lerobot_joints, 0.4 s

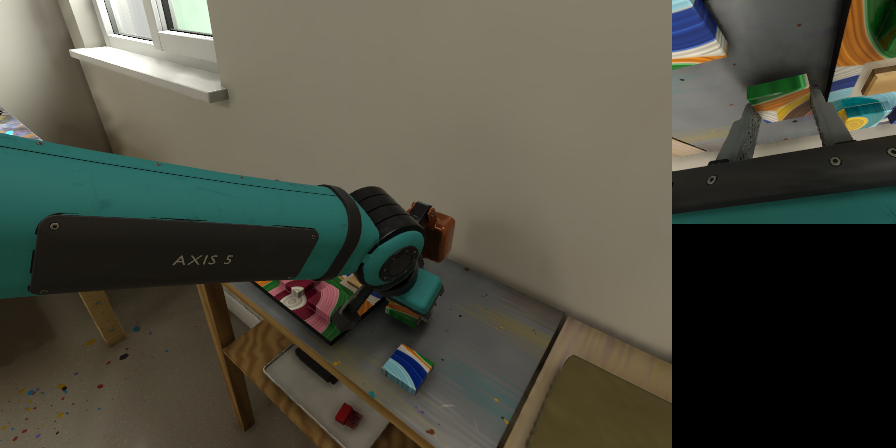R joints 18 -3 119 12 36 -22, 676 -171 30, 51 -3 -86, 7 100 0, 51. Camera 282 -316 448, 68 49 -55, 58 -81 0
{"j1.pos": 18.1, "j2.pos": -3.4, "j3.pos": 118.5, "j4.pos": 12.3, "j5.pos": 35.7, "j6.pos": -22.3, "grip.pos": 46}

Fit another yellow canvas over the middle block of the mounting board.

{"j1.pos": 8.9, "j2.pos": -5.3, "j3.pos": 116.3, "j4.pos": 2.8, "j5.pos": 38.6, "j6.pos": -5.0, "grip.pos": 38}
